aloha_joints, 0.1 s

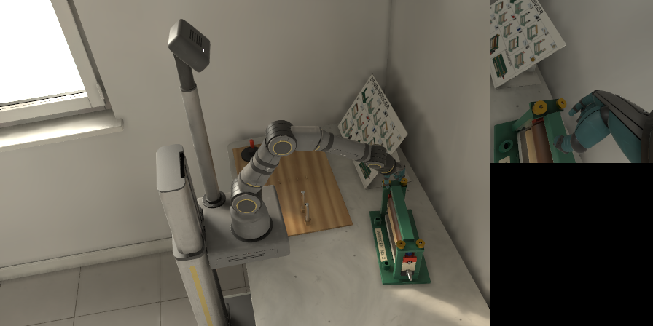R joints 8 22 3 97 31 32 -51, 568 12 982, 0 0 -100, 92 39 0, 27, tips 12 12 104, 12 67 105, 5 36 62. Torso joints 540. Base. Camera 38 -1185 2283, 2 74 -67, 98 -13 -12
[0.141, 0.387, 0.051, 1.688, 0.539, 0.552, -0.891, 0.33, 0.012, 0.012, 0.104, 0.012, 0.067, 0.105, 0.005, 0.036, 0.062, 0.540, 0.000, 0.000, 0.000]

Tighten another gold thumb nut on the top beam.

[0.146, 0.439, 0.149, 1.688, 0.579, 0.548, -1.041, 0.34, 0.013, 0.012, 0.104, 0.013, 0.067, 0.105, 0.005, 0.036, 0.062, 0.540, 0.000, 0.000, 0.000]
